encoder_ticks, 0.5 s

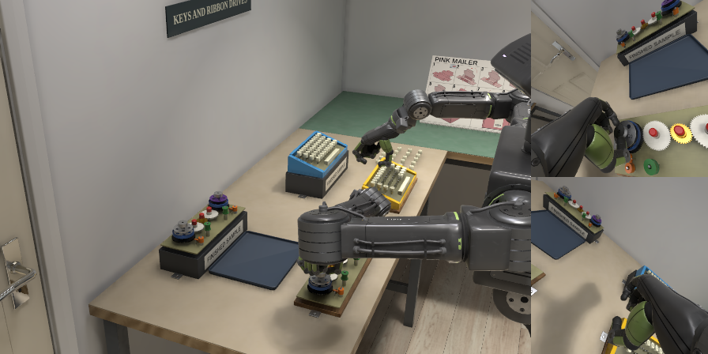R joints 99 90 -96 119 71 -60 34, 434 -399 1000, 1 -1 -100, 100 1 1, 18, tips 17 24 107, 17 71 108, 6 44 74, -10 40 66, -22 39 59. L joints 85 17 -104 113 48 -98 123, 435 37 890, 1 0 -100, -91 -41 0, 11, tips 17 -29 106, 18 -65 108, 6 -43 74, -10 -40 66, -21 -39 59. Torso joints 427. Base. Camera 66 1184 1687, 37 -83 -41, -91 -41 0
3169,3070,953,3401,2855,1368,2431,18,17,24,107,17,71,108,6,44,74,-10,40,66,-22,39,59,3014,2246,862,3331,2590,938,3450,11,17,-29,106,18,-65,108,6,-43,74,-10,-40,66,-21,-39,59,427,0,0,2048

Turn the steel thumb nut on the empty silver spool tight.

3171,3069,955,3399,2859,1365,2428,19,16,24,107,17,71,107,6,44,74,-10,40,65,-21,39,59,3107,2422,757,3396,2531,1437,2915,0,20,-49,96,23,-42,96,6,-43,69,-10,-40,61,-20,-39,56,424,0,0,2048
